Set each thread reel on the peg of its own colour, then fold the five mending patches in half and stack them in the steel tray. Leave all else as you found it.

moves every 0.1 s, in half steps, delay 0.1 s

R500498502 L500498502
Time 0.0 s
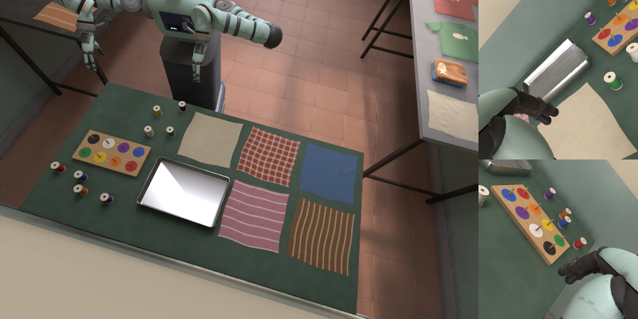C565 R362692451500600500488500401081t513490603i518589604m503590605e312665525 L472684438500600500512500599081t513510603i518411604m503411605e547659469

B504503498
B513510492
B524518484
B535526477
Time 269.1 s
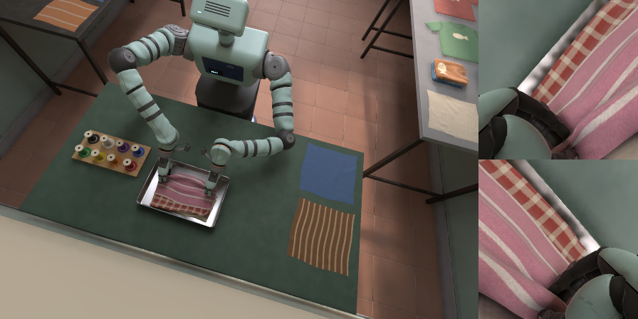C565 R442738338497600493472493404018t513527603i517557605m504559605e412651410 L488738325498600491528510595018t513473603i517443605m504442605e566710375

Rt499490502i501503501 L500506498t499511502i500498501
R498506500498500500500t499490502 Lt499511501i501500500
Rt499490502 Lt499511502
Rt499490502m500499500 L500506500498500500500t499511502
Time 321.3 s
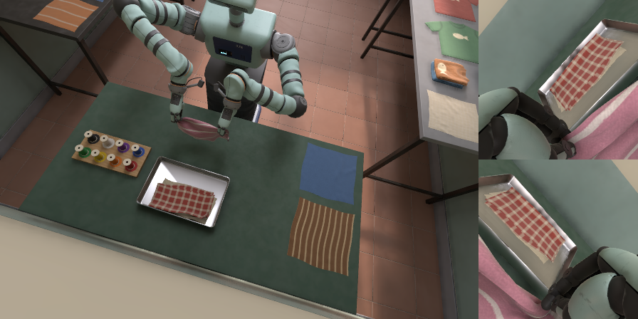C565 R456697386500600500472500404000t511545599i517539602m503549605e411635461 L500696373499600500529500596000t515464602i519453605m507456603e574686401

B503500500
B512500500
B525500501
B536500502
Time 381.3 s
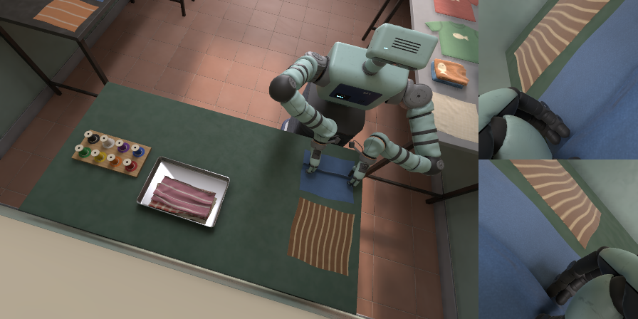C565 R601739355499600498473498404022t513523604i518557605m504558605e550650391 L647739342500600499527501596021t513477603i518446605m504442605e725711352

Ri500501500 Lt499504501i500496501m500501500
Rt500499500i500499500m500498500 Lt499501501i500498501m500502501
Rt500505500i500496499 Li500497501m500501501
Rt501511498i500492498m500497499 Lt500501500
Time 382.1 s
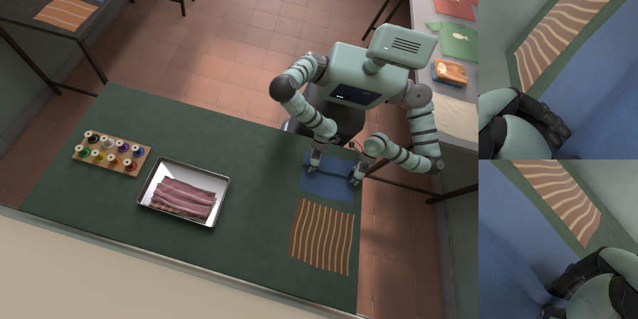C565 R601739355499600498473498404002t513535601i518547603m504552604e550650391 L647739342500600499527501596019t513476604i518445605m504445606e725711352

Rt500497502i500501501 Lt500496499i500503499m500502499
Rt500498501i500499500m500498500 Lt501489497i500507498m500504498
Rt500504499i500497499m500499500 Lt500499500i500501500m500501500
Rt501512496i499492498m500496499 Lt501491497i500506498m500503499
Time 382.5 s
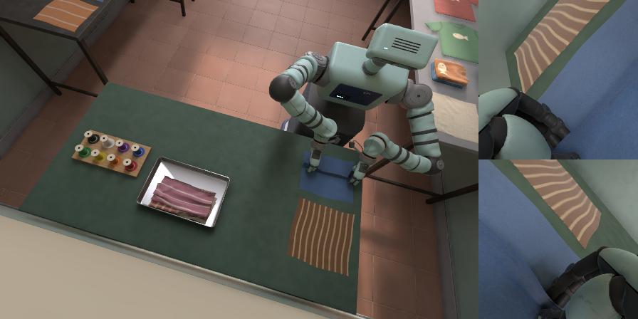C565 R601739355499600498473498404010t513529604i518550605m504553605e550650391 L647739342500600499527501596010t513472604i518450605m504448605e725711352

Rt502518493i499489496m500494498 Lt502483493i499511496m500507498
Rt502516493i499490496m500494498 Lt500502501i500498501m500500501
Rt503518492i500488495m500494498 Lt501494498i500504499m500501500
Rt502517492i500489495 Lt502482491i500513494m500505497
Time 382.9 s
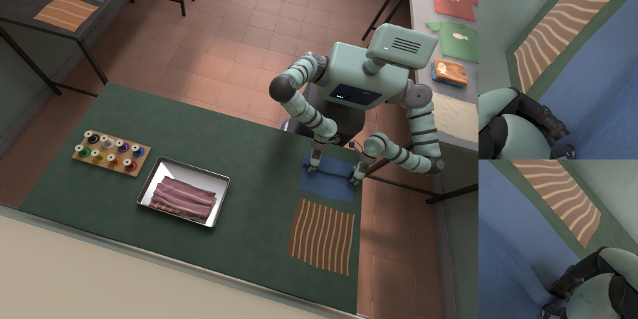C565 R601739355499600498473498404000t513535602i517546604m504549604e550650391 L647739342500600499527501596000t513466602i517453604m504453604e725711352

Rt502515494i499490496 Lt503478489i499516493m500508496
Rt502516493i498489496 Lt503478488i498516492
Rt502517492i499488495m500494498 Lt503477488i496517492m500506498
Rt503521489i500484493m500493497 Lt504476486i495518491m500507497
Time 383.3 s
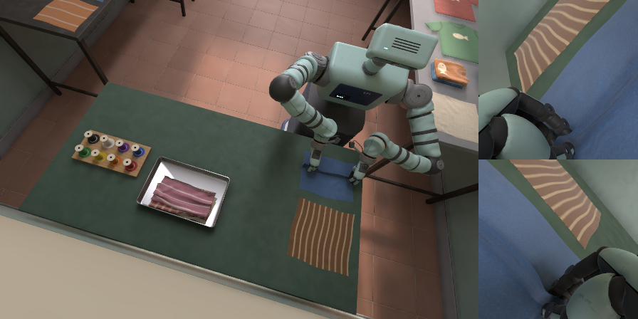C565 R601739355499600498473498404000t513536603i517547604m504549604e550650391 L647739342500600499527501596000t513463601i521455604m504455603e725711352

Rt505530481i499478488m501489495 Lt504473483i495520489m501509496
Rt506531479i500477487m501488494 Lt505472482i496522488m501510496
Rt507532479 Lt506471481i496523487
hold
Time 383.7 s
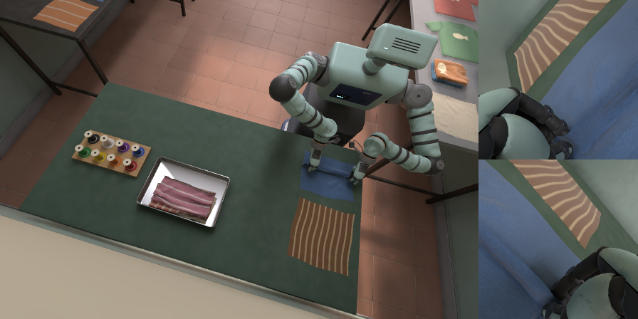C565 R601739355500600498473498404000t513536602i517547604m504548604e550650391 L647739343500600499527501596000t512462601i519454605m505455603e725711352

Ri498476487 Lt506471481i497524486m500511495
L500498502
Rm500488494
Rt505532479
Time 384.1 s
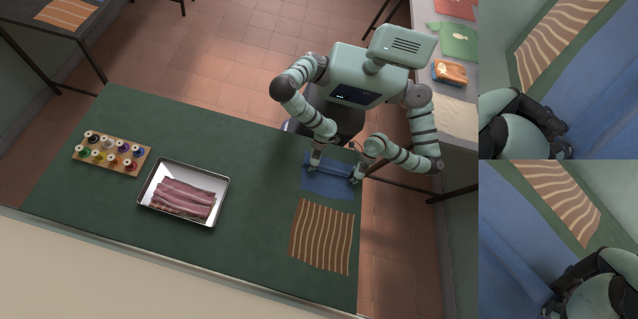C565 R601739355499600498473498404000t513536602i518546605m504548604e550650391 L647739342500600499527501596000t513461601i519455605m507455604e725711352

Lm497512494
Lt506470481
hold
hold
Lt507470480i496524486m497513493
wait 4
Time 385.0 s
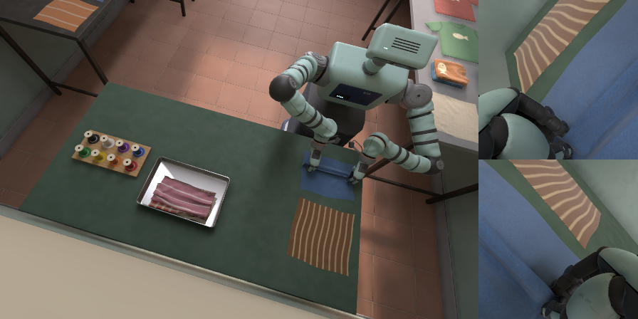C565 R601739355499600498473498404000t513536603i518546605m505548604e550650391 L647739343500600499527500596000t511462602i519456605m507453605e725711352

hold
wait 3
R500492502 L500490502498500500500
R500486502 L501484504496500501500
R500482502498500500500 L503482504496502503500
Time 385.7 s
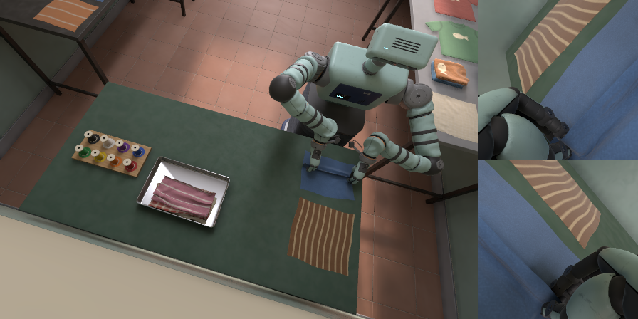C565 R601738355499600499473498404000t513536602i518546605m505547604e550650391 L647738343500600499527501596000t510462602i519457604m508453606e725711352

R500478502 L500480502
R500476502498500500500 L500476502498500500500
R500476502 L500474502
R500474502 L498472502e495490495
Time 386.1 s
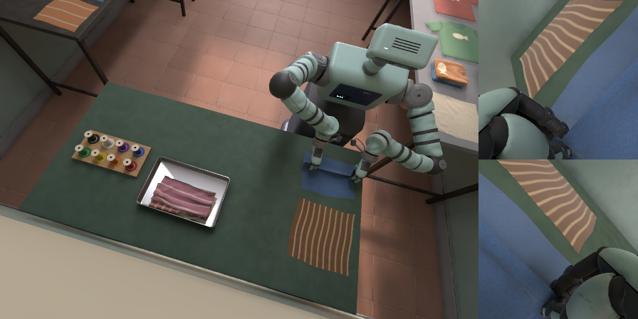C565 R602734355499600497473497404000t513536602i518546605m505547604e549647393 L647734343499600497528503596000t510462602i519457604m508453606e725708351

R500470500 L498468502
R500466500500502500500 L500466500
R500462498 L500462498500502500500
R501460496 L497458496
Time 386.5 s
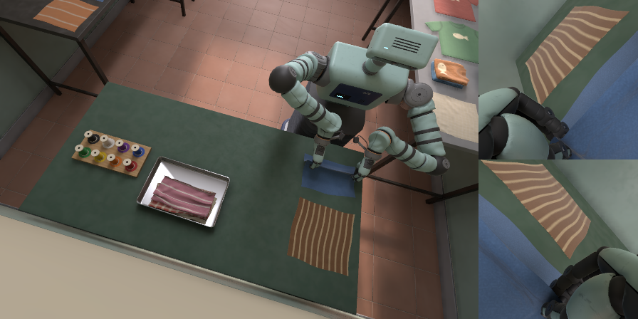C565 R602728355499600497472497404000t513536602i518546605m505547604e549643396 L647728342499600497527504596000t510462602i519457604m508452606e724704349

R501456496502500500500 L497456496
R499456496 L497456494502500500500
R499456492 L495456493
R498458490 L495456491e491478491
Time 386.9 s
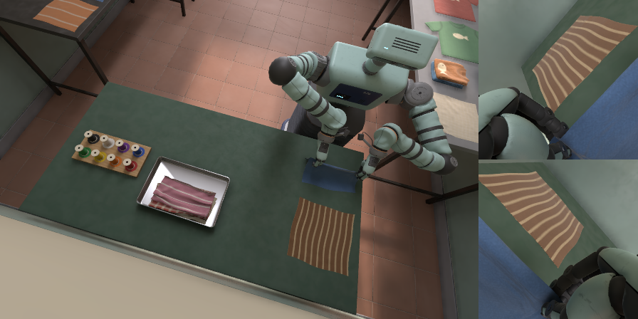C565 R602719354500600498472498404000t513536602i518546605m505547604e548638400 L646719341499600497528503596000t510462602i519457604m508452606e723695346

R498458488 L496458488e491482493
R498458484502500500500 L496460484e491482495
R495460481 L493458481502500500500
R494462477 L492460477
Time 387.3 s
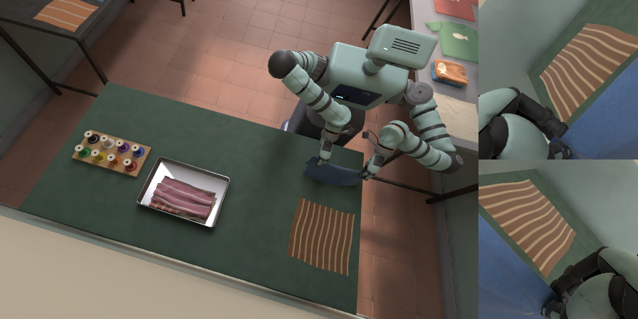C565 R601711351500600499472499404000t513536602i518546605m505547604e547635404 L645710337499600498528502596000t510462602i519457604m508452606e721689345

R494464475500502500500 L492464475
R492466473 L492466473
R492468471 L494470473
R492470471 L494472473
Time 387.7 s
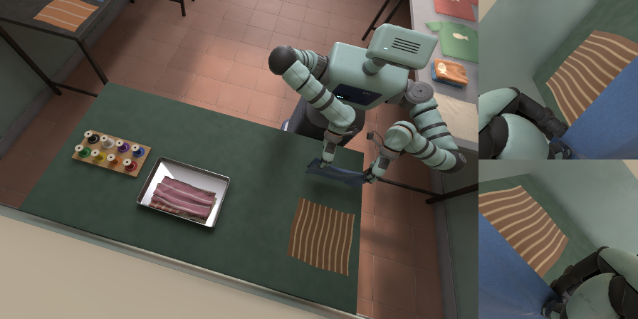C565 R599703345500600500471500404000t513536602i518546605m505547604e547633406 L643703332500600499528501596000t510462602i519457604m508452606e719685344

R492474473500500500500 L494474473e484508498
R492478475 L494478475500502500500
R492480477 L494480477
R495482479 L495482479
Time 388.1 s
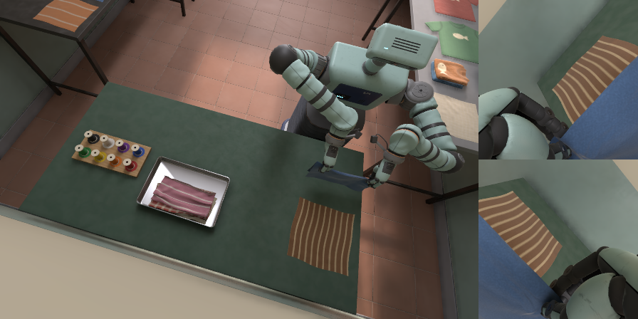C565 R597698338500600500471500404000t513536602i518546605m505547604e547632406 L641698325500600500529500596000t510462602i519457604m508452606e716685343

R495484481 L495484483
R495486483 L496486484
R496488484 L496488484
R496488486 L496488486
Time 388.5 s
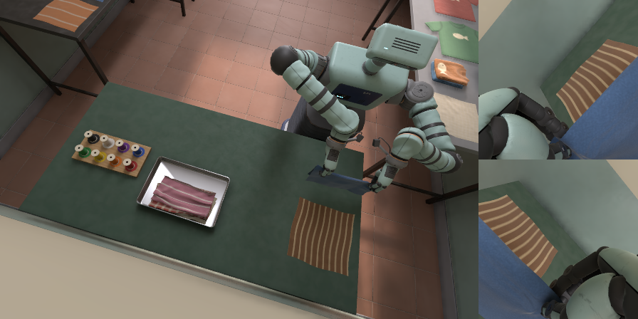C565 R596695333500600500471500404000t513536602i518546605m505547604e548632405 L640695320500600500529500596000t510462602i519457604m508452606e714684343

R496490488 L496490488
R499494494
R500496500500500500500
hold
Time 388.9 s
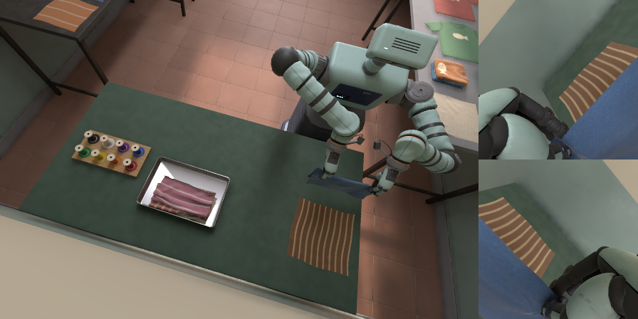C565 R595694330500600500471500404000t513536602i518546605m505547604e549633404 L639694317500600500529500596000t510462602i519457604m508452606e712684343

hold
L500496502
hold
hold
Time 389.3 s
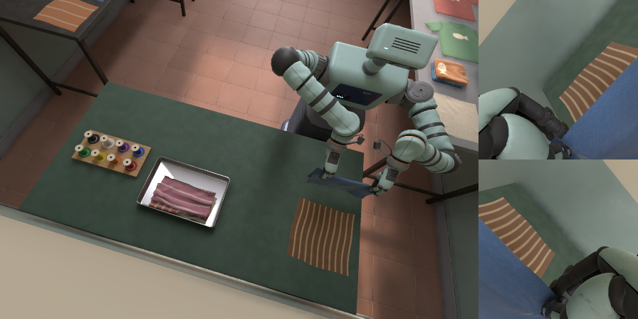C565 R595693330500600500471500404000t513536602i518546605m505547604e549633404 L639693317500600499529501596000t510462602i519457604m508452606e712684343

hold
hold
hold
hold
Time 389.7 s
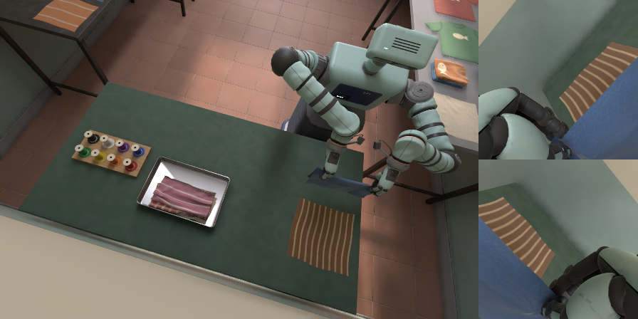C565 R595693330500600500471500404000t513536602i518546605m505547604e549633404 L639693317500600499529501596000t510462602i519457604m508452606e712684343

hold
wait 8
B500496500
B501490500
B501483500
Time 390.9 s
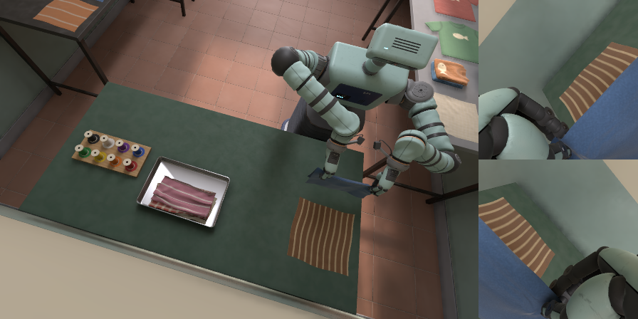C565 R595693330500600500471500404000t513536602i518546605m505547604e548633404 L639694317499600499529501596000t510462602i519457604m508452606e712684343

B502475500
B502468500
B503462500
B503457500
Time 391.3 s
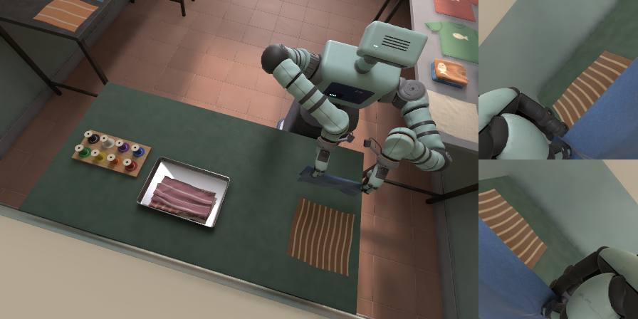C565 R585693332500600500471500404000t513536602i518546605m505547604e538633406 L629693319499600499529501596000t510462602i519457604m508452606e701684345

L500496502 B503451500
B504446500
B505441500
B504437500
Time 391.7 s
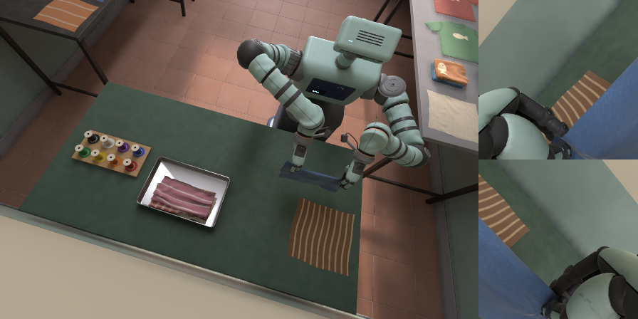C565 R564693336500600500471500404000t513536602i518546605m505547604e517633410 L608693323499600499529501596000t510462602i519457604m508452606e680684349

B504434500
B505432500
B505431500
B505431500
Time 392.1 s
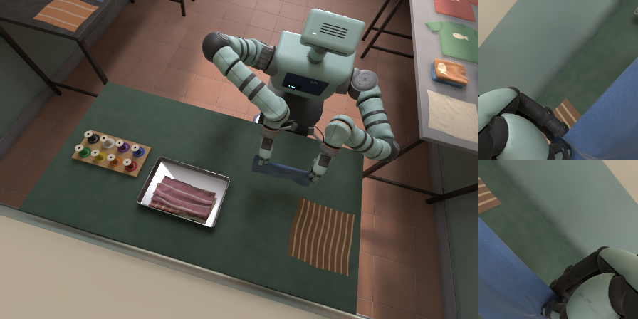C565 R535693342500600500471500404000t513536602i518546605m505547604e488633416 L579693329500600499529501596000t510462602i519457604m508452606e652684355

B505430500
B505430500
B505432500
B504435500
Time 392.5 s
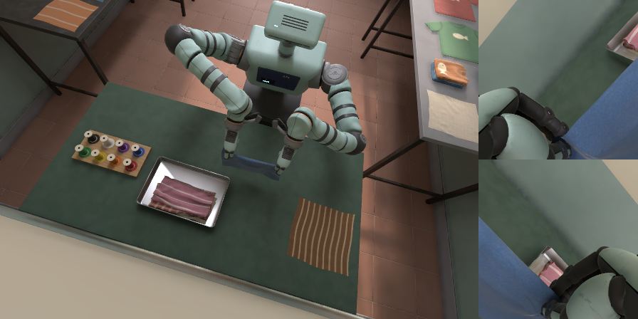C565 R500694348500600500472500404000t513536602i518546605m505547604e450633423 L544693335500600499529501596000t510462602i519457604m508452606e614684362

B504438500
B504441500
B504445500
B504451500
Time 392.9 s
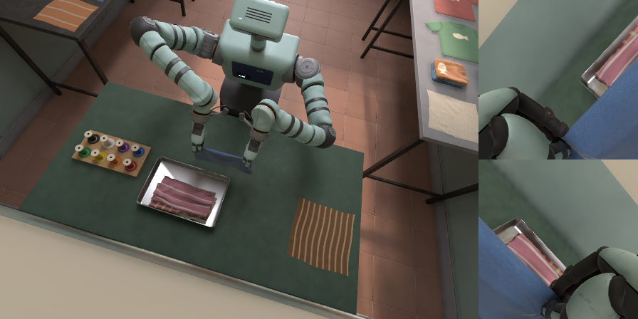C565 R476693353500600500472500404000t513536602i518546605m505547604e430633427 L520693340500600499529501596000t510462602i519457604m508452606e594684366

B503456500
B502462500
B502468500
B502475500
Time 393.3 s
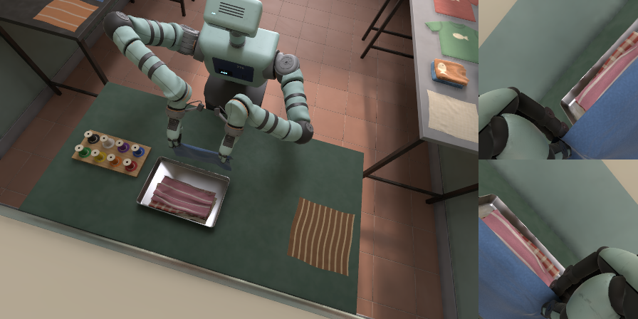C565 R456694357500600500472500404000t513536602i518546605m505547604e410633431 L500693344500600499529501596000t510462602i519457604m508452606e574684370

B502482500
B501489500
hold
hold
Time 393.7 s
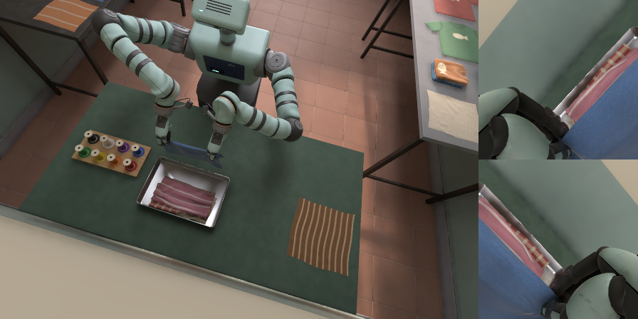C565 R448694358500600500472500404000t513536602i518546605m505547604e402633432 L492693345500600499529501596000t510462602i519457604m508452606e566684371

hold
hold
hold
hold
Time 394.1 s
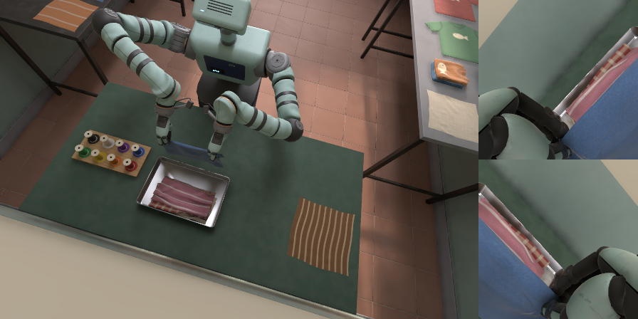C565 R448693358500600500472500404000t513536602i518546605m505547604e402633432 L493693345500600499529501596000t510462602i519457604m508452606e565684371

hold
hold
hold
hold
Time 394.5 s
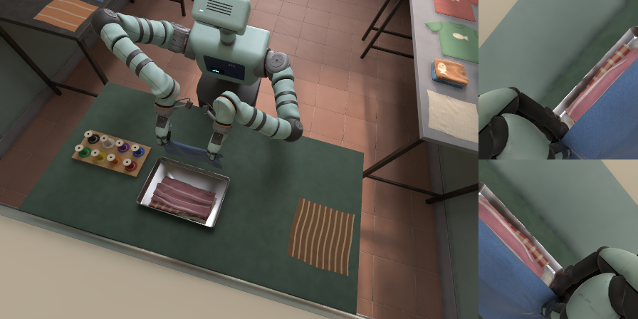C565 R448694358500600500472500404000t513536602i518546605m505547604e402633432 L492693345500600499529501596000t510462602i519457604m508452606e565684371

hold
hold
hold
hold
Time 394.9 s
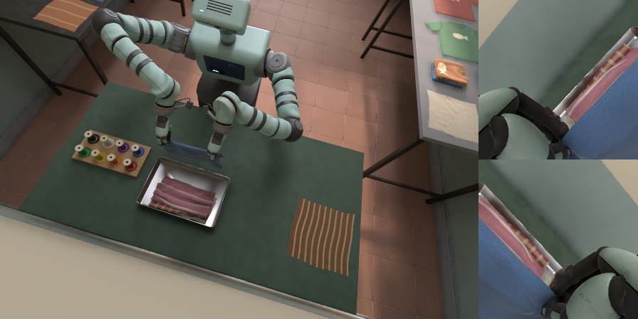C565 R448694358500600500472500404000t513536602i518546605m505547604e402633432 L492693345500600499529501596000t510462602i519457604m508452606e565684371

hold
hold
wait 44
R499500496 L500500498
R498504490 L499504492
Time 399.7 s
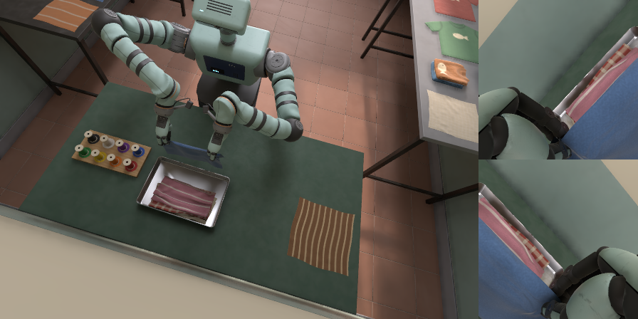C565 R448694358500600500472500404000t513536602i518546605m505547604e402633432 L492693345500600499529501596000t510462602i519457604m508452606e565684371

R498508488 L498506488
R498508488 L498508486
R498508486 L498510486
R498510486 L498512486
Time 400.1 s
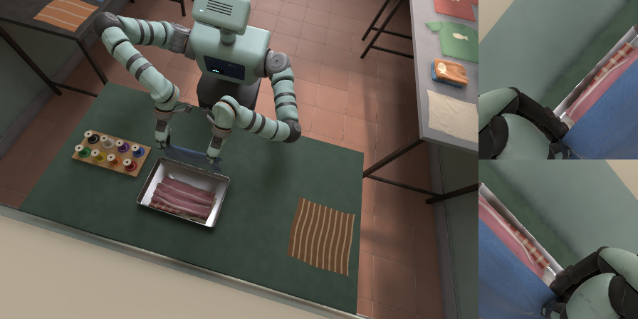C565 R448696355500600500471500404000t513536602i518546605m505547604e402634430 L492696342500600500529501596000t510462602i519457604m508452606e564687371

R496514484498500500500 L498512484500498500500
R495516481 L497514482
R495520479 L495520479500500500500
R495524479 L495524479
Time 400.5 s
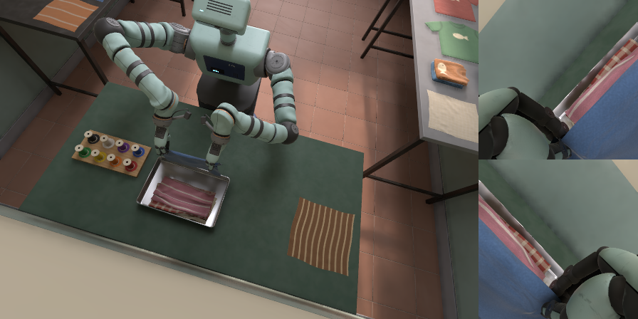C565 R447700350500600500472500404000t513536602i518546605m505547604e403637427 L491700337500600500528500596000t510462602i519457604m508452606e563690371

R494526477 L494526477
R492526475 L494526475
R490526471 L492524471
R491524465 L491524467
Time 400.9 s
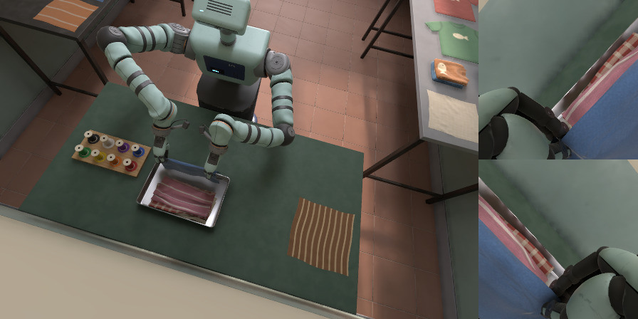C565 R445706344500600500471500404000t513536602i518546605m505547604e404641423 L489706331500600500529500596000t510462602i519457604m508452606e561695372

R490522461 L490524463
R488522459 L490522459
R488520459 L490518459
R490516459 L490516459
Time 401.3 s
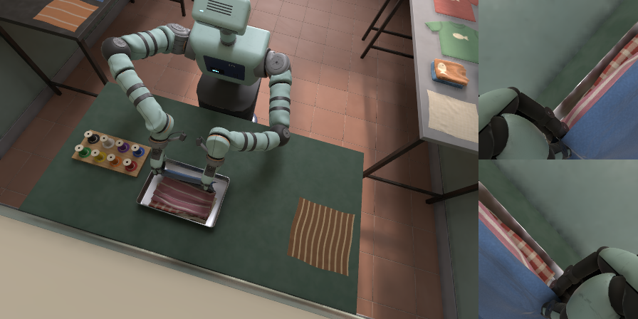C565 R442712335500600500472500404000t513536602i518546605m505547604e407647418 L487712322500600501529499596000t510462602i519457604m508452606e557697373

R490518461 L490518461
R490520463 L492520463
R491522467 L491522467
R492524471 L492524471
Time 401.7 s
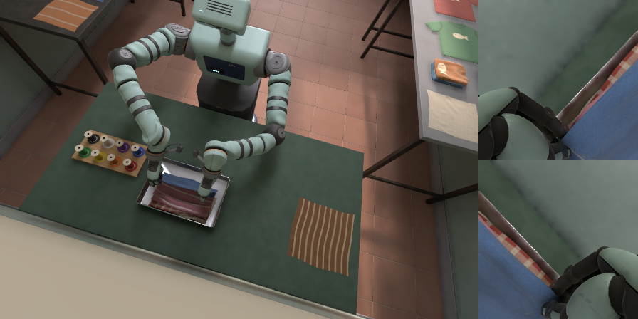C565 R440717326500600500471500404000t513536602i518546605m505547604e411653413 L484717313500600501529499596000t510462602i519457604m508452606e552697373

R492524475 L494524475
R494522477 L494522477
R495520481 L495518481
R493518483 L497516482
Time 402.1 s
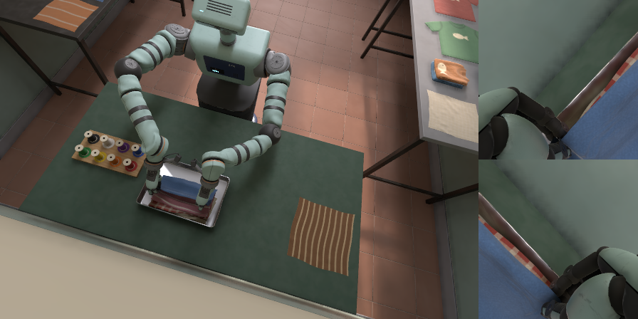C565 R438723320500600500472500404000t513536602i518546605m505547604e414659409 L483723306500600500529500596000t510462602i519457604m508452606e547697373

R496514484 L498514484
R496512486 L496512486
R497512490 L496510488
R497510490 L498510490
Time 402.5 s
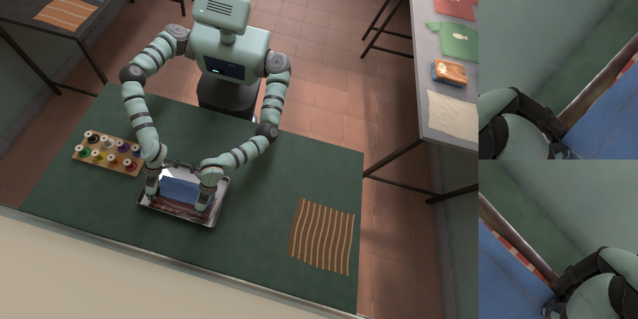C565 R437727316500600500472500404000t513536602i518546605m505547604e417664407 L482727302500600500529500596000t510462602i519457604m508452606e544697374

R497508490 L499508492
R497506494 L499506494
R498502498
R500498502
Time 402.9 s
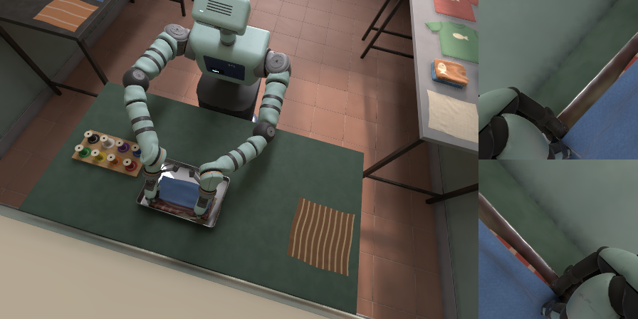C565 R436730313500600500472500404000t513536602i518546605m505547604e419667406 L481730300500600500529500596000t510462602i519457604m508452606e541696374

L503496504
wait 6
Rt504529483i498479489m499490495 Lt507473484i497519489m497514493
Rt502512494i499492496m499499498 Lt505490495i498505496m497505496
Rt500490501i500508500m499509501 Lt503512502i500488501m496493499
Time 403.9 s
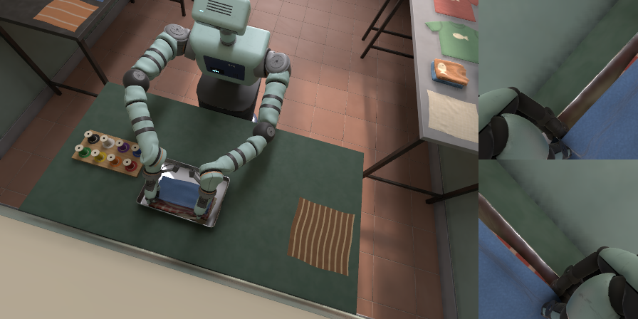C565 R436730313500600500472500404000t513536603i518547605m504548604e419668405 L481730300500600500529500596000t510462602i519457604m509452606e541696374

Rt500482502i500514501m500513501 Lt503520502i500483501m496488499
Rt500479502i500515501m500512501 Lt504523503i499482501m497487500
Rt499487501i500508500m500506500 L501496506t501514501i499490500m498492500
Rt500496500 Lt500505500i499497500m499498500
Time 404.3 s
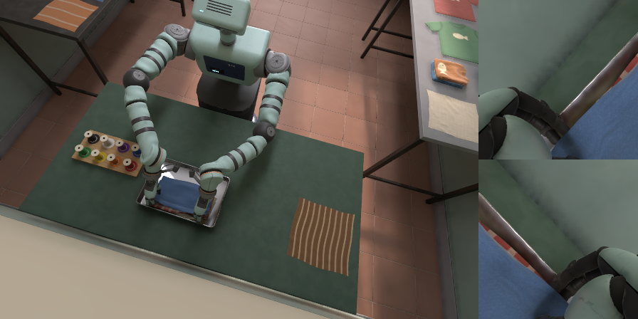C565 R436730313500600500472500404028t513520604i518560606m503560605e419668405 L481730300500600500529500596028t513481604i518440605m504440605e541696374

Li500501500
Lt500499500
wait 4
R501496506
hold
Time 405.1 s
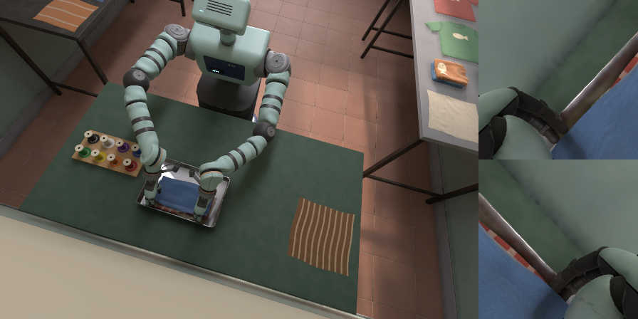C565 R436730313500600500472500404030t513518604i518561605m503561605e419668405 L481730300500600500529500596030t513482604i518439605m503440605e541696374

hold
hold
R501488504t500499500 L503490504t500501500i500499500m500499500
R499480504t500498500i500502500m500502500 L502480502t500502500i500498500m500498500
R496474503 L504474501
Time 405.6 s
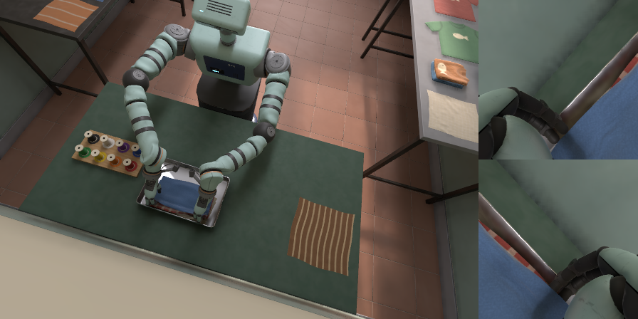C565 R436729313500600500472500404030t513518604i518561605m503561605e419667406 L481729300500600500529500596030t513482604i518439605m503439605e541696374

R496470503t500497500i500503500m500503500 L505470503t500503500i500497500m500497500
R499466504t500496500i500503500m500503500 L505466503t500503500i500497500m500497500
R499464508498502500500 L505464505498500500500t500503500i500497500m500497500
R502462516t500495500i500504500m500504500 L506462513t500505500i500496500m500496500
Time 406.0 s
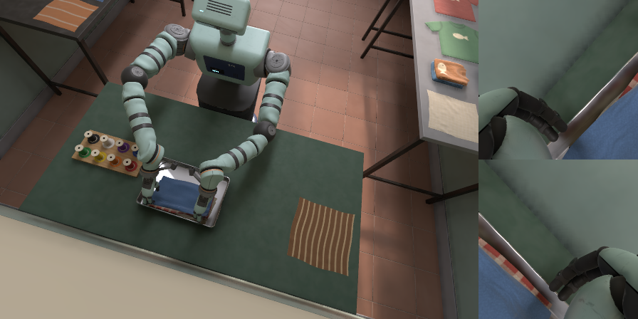C565 R435723313500600500471500404037t513515604i518564605m503564605e418664406 L482723300500600500529500596037t513485604i518436605m503436605e541693373

R504464524t500497500i500503500m500503500 L507462521498502500500t500503500i500498500
R507466531498500500500t500495500i500506500m500506500 L509466531496502501500t500506500i500495500m500495500
R508472537t500498500i500502500m500502500 L510472537t500502500i500498500m500498500
R510478539498502500500t500495500i500505500m500505500 L509478535t500505500i500494500m500495500
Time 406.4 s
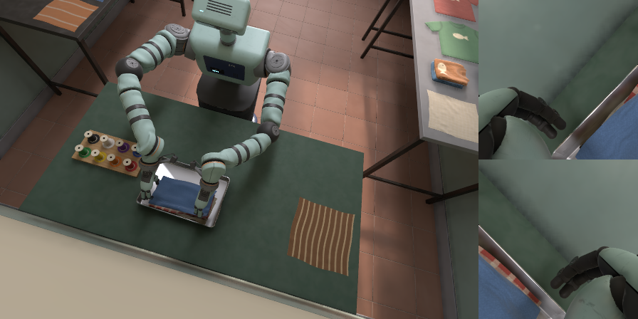C565 R436716317500600498471498404046t513510604i518568605m503569605e415657410 L483716303499600497529503596045t512490604i518432605m503432605e546693373

R509482535t500498500i500502500m500502500 L507482533500502500500t500502500i500498500m500498500
R507488529t500495500i500504500m500504500 L505488530t500504500i500496500m500496500
R506490523500500500500t500497500 L504492524500500500500t500503500i500497500
R504494514 L502492514
